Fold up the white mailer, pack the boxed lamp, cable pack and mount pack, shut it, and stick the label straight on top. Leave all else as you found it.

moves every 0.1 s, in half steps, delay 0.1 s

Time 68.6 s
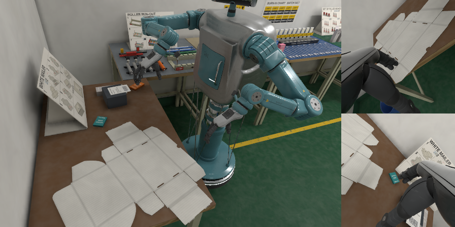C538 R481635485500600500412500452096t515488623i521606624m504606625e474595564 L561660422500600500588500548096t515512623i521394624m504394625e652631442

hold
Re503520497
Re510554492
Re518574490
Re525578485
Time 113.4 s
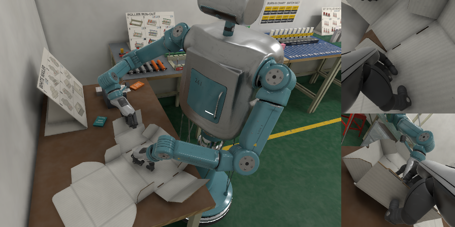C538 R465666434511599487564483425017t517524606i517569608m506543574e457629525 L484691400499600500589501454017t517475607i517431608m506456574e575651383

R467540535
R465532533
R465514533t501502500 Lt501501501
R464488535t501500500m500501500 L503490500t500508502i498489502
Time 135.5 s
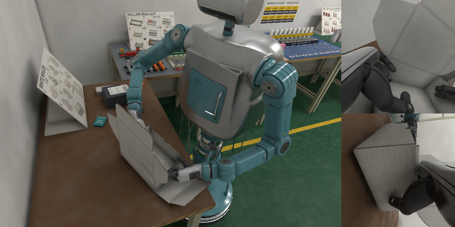C538 R468677421462571440567476429008t515536622i523558624m505560623e467637536 L508670389424524560562501579034t517487609i515420610m506456574e621660418

R501510498 Lt498499501
hold
L500510500
hold
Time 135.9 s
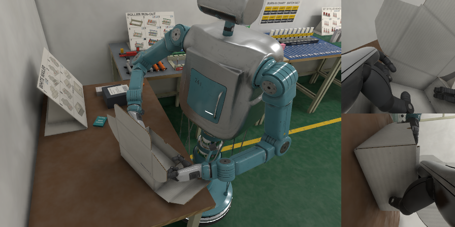C538 R468679421462571440567476429007t515536622i522558623m505560623e467637536 L508671389424524560562501579034t517487610i515419610m506456574e621660418

hold
R505510494505498504500t506526488i498485493
R507518492511498509500t506521492i498488495m499490495
R505520494514498512500t505518493i499490496m499492496
R503526497516500512500t505516494i500492497m500494497 Li498500500
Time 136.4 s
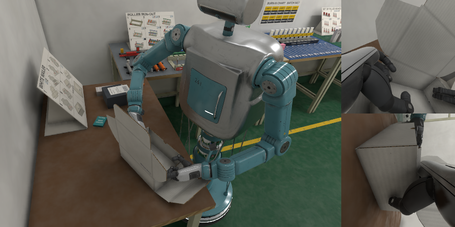C538 R468680421459571443568482429008t515535623i521557623m504559622e468638535 L508670389424524560562501579034t517487610i515419610m506456574e621660418

R501530498515500510500t505514495i500494498m500495498 Lt497500499
R500532500515500508500t502515495i499493498m500499501
R500530503513500506500t503518494i499492497m500499501
R500532503509500505500t503513496i500494498m500499500 Lt498501500i499501500
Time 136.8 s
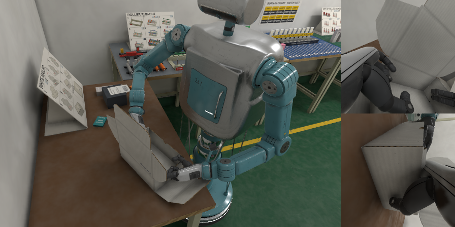C538 R467682421453572449569494428006t513536622i520557623m504558623e469641532 L508670389424524560562501579034t517486609i515419611m506456574e621660418

R500532500t502504499i501498499m500499499
R500534500503498503500t502498500i501501500m500500499
R499536502t502498500i500503500m500502499
R497534503500500506500t502499500i500504501m500503500
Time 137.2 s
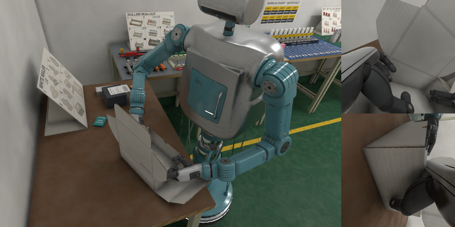C538 R468683421453574452569496428009t513533623i521556623m504558622e469641531 L508671389424524560562500579034t517488609i515420611m506456574e621660418

R496532505502500507500t501500499
R493534505i500501500
R493532505t501501500 Lt497499500
hold
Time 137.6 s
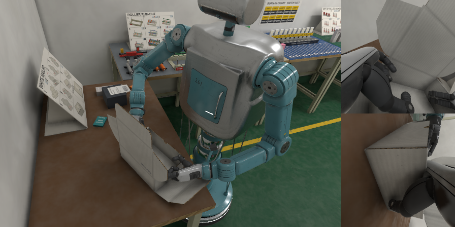C538 R468684421454575453569498428013t513532622i521559623m504560622e469641530 L509671389424524560562500579034t517488609i515420611m506456574e621660418

Rt502501500
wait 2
R493516505 Lt497499500
R493504505495500506500t500502499 L496508499
R493488502490500505500t500501500 L497496500i498499499
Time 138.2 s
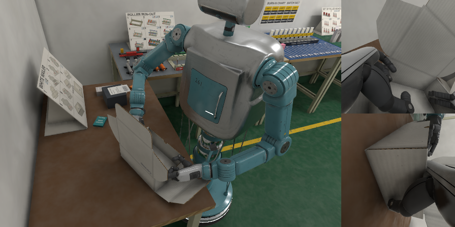C538 R468684421453576454569499428013t515532622i521559623m504560622e469642530 L509671389424524560562500579034t517487609i515420611m506456574e621660418

R495468503492498503500 L498480499500500500500
R497436503t499498501i500502501m500501501 L502454494492504501500
R500416500497500500500t500497501i500504501m500503502e483482501 L508436488482510503500i499500500
R504424495504502493500t500497501i500504501m500503502e482486484 L512440484470518503500i500500501
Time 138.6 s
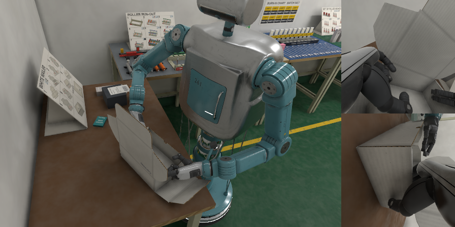C538 R467676421453573451569497428013t515532623i521560623m504560622e467639532 L508666389424526560563502578033t515486609i515419610m506456574e622660417

R511446491512504486500t500497501i500504501m500504501 L516452479463522502500t501501500
R520466486517506480500t500497501m500503501 L521462473459524504500
R530482481521506476500i500502501 L526470470456524504500
R542494473526508470500m500501501 L532472467454526504500
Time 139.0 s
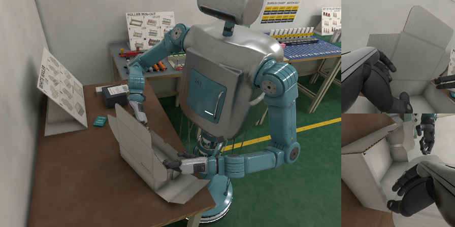C538 R470664420458580458567496426021t515529624i521565625m504565624e464638526 L512656385433540562573521565034t515487609i515419611m506456574e625657403

R550504470530510465500 L533474465454526504500
R546514471529508467500 L532474464454526504500
R537522476526508470500 L530474465453526502500
R524536484526508470500 L532474467453526502500
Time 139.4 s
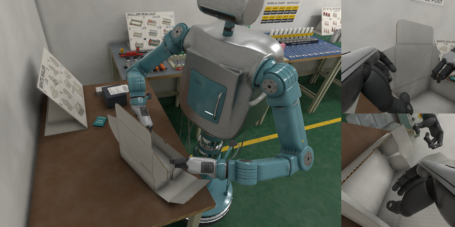C538 R480665415476595478561497421023t515528624i521566625m504566625e463640510 L519650377442559557582542540034t515487609i515419611m506456574e629651390

R515550489526508470500 L531478468456526504500
R508572494522506474500 L520486480473516503500
R505580497515504483500 L507494492489506501500
R503556500507502492500
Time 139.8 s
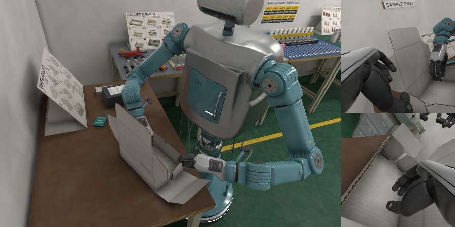C538 R484676413496600497557500418023t515528624i521566625m504566625e466642502 L525646371449573546585551512034t515487609i515419611m506456574e630645382

hold
hold
R500500500
hold
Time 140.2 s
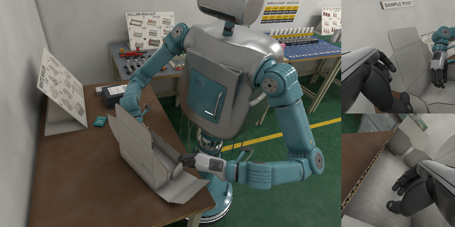C538 R485683413500600500556500417023t515528624i521566625m504566625e468644502 L526646371450573546585551511034t515487609i515419611m506456574e630645382

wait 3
R500498500
hold
R500500500
hold
hold
Lt500500501i500499501m500500501
Lt501504507i500494508m500499512
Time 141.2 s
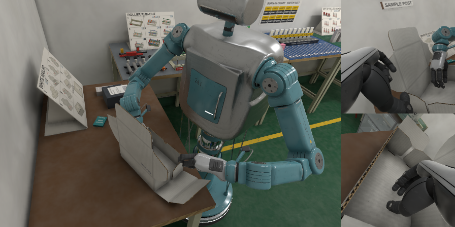C538 R485683413499600500556500417023t515528624i521566625m504566625e468644502 L526646371450573546585551511034t515487609i515419611m506456574e630645382

Lt501512513i502485513m499491532
Lt500519512i504480510m498462546
Lt498519506i505485504m499441536
Lt501513501i504494501m499449516
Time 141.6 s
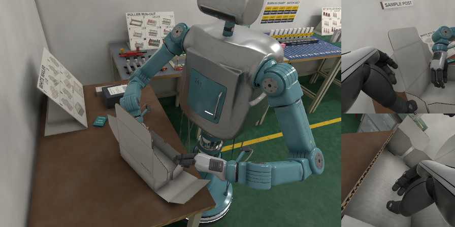C538 R485683413499600500556500417023t515528624i521566625m504566625e468644502 L526646371450573546585551511072t516503623i518399624m505434618e630645382

Lt500506500i503497500
Lm500491499
hold
hold
R499512502 L518512486494502500500t499495501i500510501m500506500
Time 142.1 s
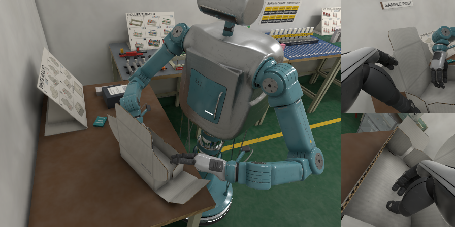C538 R485683413499600500556500417023t515528624i521566625m504566625e468644502 L526646371450573546585551511096t516512623i522394624m504394625e630645382

R499522502 L535522472489506501500t499490501i500516501m500512500
R499528502 L544526464487508499500t500485501i500514501m500512500
R497526500 L543524463487508499500t500487500i500512500m500512500
R497516500 L542524465486508501500t500488500i500506500m500512500
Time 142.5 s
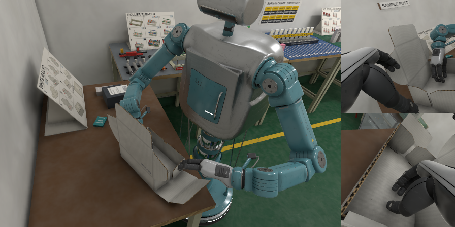C538 R485686413499600500556500417023t515528624i521566625m504566625e469644503 L532650366451576543585552505080t515502624i521409625m504405625e632644382

R497516503i500501500 L542526465486508501500t500495500i500505500m500505500
L540526466487508499500t500495500i500503500m500505500
Ri500502500 L537524466487506499500t500496500i500504500m500501500
Rt500500501m500501500 L534526471489506501500t501485499i499510499m500505499
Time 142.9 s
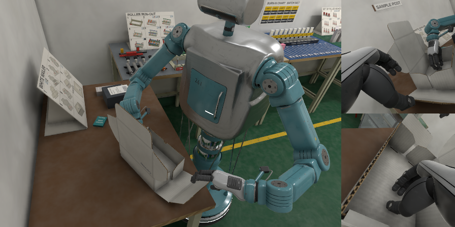C538 R485686413500600499556500417023t515527624i521566625m504566625e469644502 L541655358453579538585553495061t515491624i521417625m504415625e635643383

L528528474489506501500t500497500i500502500m500501500
Ri500501501 L520532480490506499500t500503500i500497500m500501500
L512536486490506499500
L505542491492506501500
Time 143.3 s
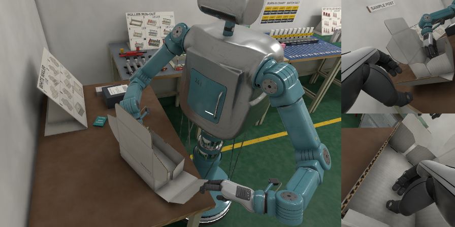C538 R484686413499600500556500417023t516528624i521567625m504567625e469644502 L547661353453582533584553487051t515485624i521420625m504417625e635643383

Rt499499500 L501548496492504501500
L496554499493502499500
Rt499499500 L492554503
R500516503501500498500t499499500 L476538519497500500500
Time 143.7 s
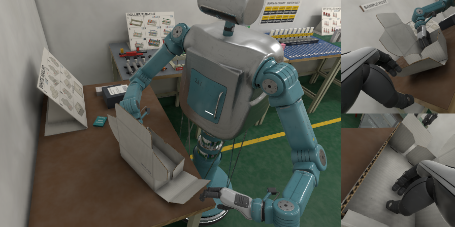C538 R484686413499600499556500417024t516528624i521566625m504567625e469644502 L548671352454584530583552481056t515489624i521418625m504417625e633645384

Ri499502500 L461516535496500502500
L457496540495504509500
L460486534494508516500
R499516502i500502501 L458478530493512523500
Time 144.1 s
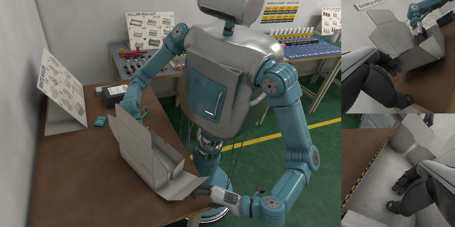C538 R485686413500600500556500417024t515527624i521566625m504567625e469645502 L541675358452583528582554479056t515489624i521418625m504417625e630649388

L455472533490514526500
R497516503t500499501i501503501 L451470537488514526500
L449472540483512525500
L447478542479510524500
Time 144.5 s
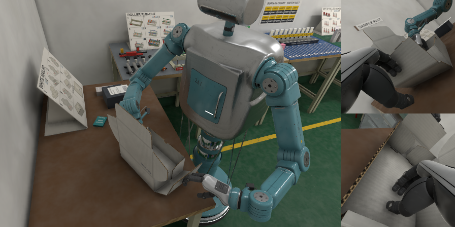C538 R484686413500600500556500417024t515527624i521565625m504567625e469644502 L532670365441576527568565467056t515489624i521418625m504418625e625653390

L446486543479506521500
L445494545479504521500
L445504545480502520500
Rt499498500i500503500 L445516545483496517500
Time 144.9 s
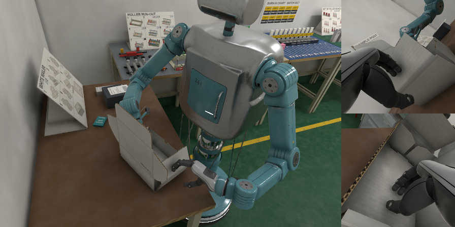C538 R484686413500600500556500417023t516528625i521566625m504567625e469644502 L520666374430569520555569454056t515489624i521418625m504418625e619657395

L449522543484492512500
L458520532479492500500i500499501
Ri500503501 L465514522474492490500
Rt498498501 L471508515471490488500
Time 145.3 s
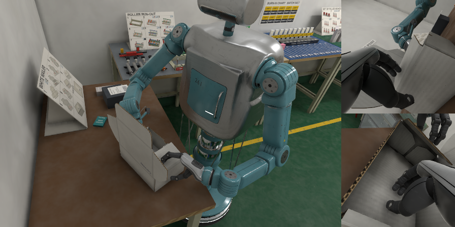C538 R484686413500600500556500417024t516528624i521566625m504567625e469644502 L510669382424565508551567446056t515489624i521417625m504418625e614660403

L479506511472490489500
L488508508476494487500i501502500
Rt498497501 L490510505479498484500
L490514505479500479500
